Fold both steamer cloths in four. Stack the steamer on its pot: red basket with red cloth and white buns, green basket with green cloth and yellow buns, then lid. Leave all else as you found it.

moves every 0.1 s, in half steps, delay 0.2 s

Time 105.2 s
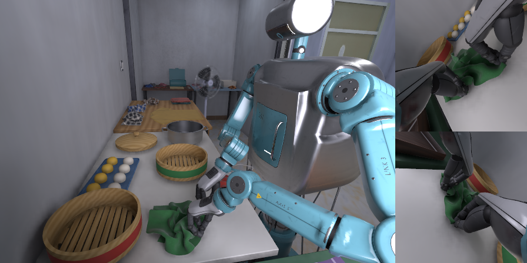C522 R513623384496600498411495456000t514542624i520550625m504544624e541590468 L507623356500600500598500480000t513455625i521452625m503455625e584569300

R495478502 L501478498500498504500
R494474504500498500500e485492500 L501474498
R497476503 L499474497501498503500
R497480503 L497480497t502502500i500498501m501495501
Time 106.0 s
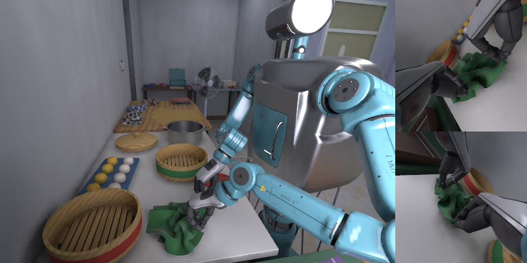C522 R511615385496600498411495455000t514542624i520550625m504544624e538588468 L507615355497600501598503481000t514457625i521448626m504451625e584566298

R500500500499500502500 Li500502499
hold
hold
Lt501497499i499503499
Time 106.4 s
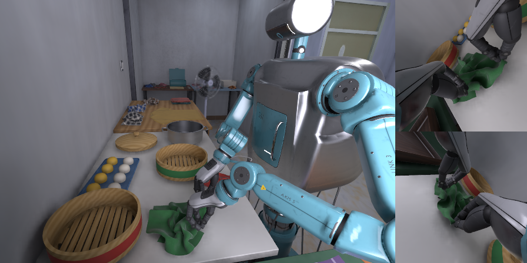C522 R511615385495600497411495455000t514542624i520550625m504544624e538588468 L507615355496600501598504481000t514457625i522449626m504450625e585566298

hold
Li500502499
Li500502499
Lm500501500
Lt501497499
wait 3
Lt501498499
hold
hold
Lt501497498
hold
hold
L503502499500500504500t501496499
L504506500502500510500
L504510500504500517500
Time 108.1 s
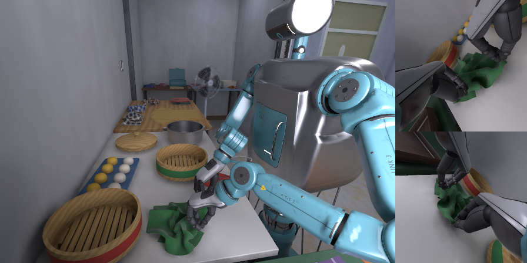C522 R511615385495600497411495455000t514542624i520550625m504544624e538588468 L507615355496600501598504481000t514458623i522449625m504450625e585566298

L506514501504500521500
L506518501504500526500
L504520500506500527500
L503522499505500524500t501497499e536510507
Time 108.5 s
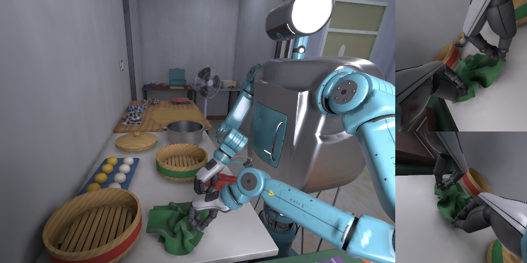C522 R511615385495600497411495455000t514542624i520550625m504544624e538588468 L508617355486599503597514481000t514457624i522449625m504450625e590567298

L500520500503500519500
L499516502502500512500t501490497i499509497m501506498
L497512503501500507500t502479493i498515494m501509497
Lt504470488i497521490m501512495
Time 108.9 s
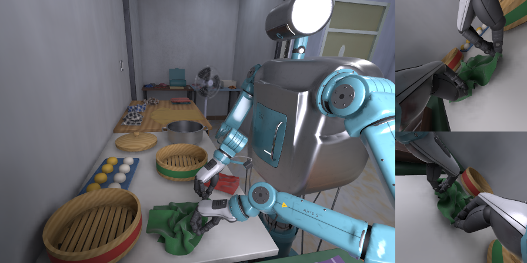C522 R511615385495600497411495455000t514542624i520550625m504544624e538588468 L508621355470595506593531482000t514458624i522449625m504450625e598569300

L500504500501500503500
Lt504472487
L500502500t504472487i496520490
hold
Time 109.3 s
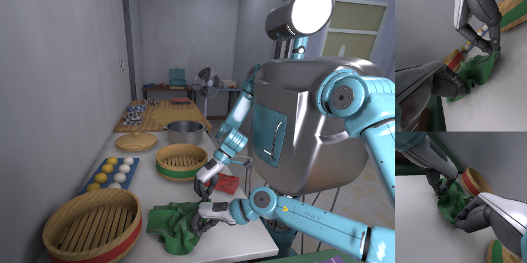C522 R511615385495600497411495455000t514542624i520550625m504544624e538588468 L507623356466594506592534482000t514454624i522451625m506452626e599570301

R499500502 Li496521490
R496500505500498500500
R494498508 L501502498
R492496509500498500500 L502502496
R491496511500498500500 L502502494
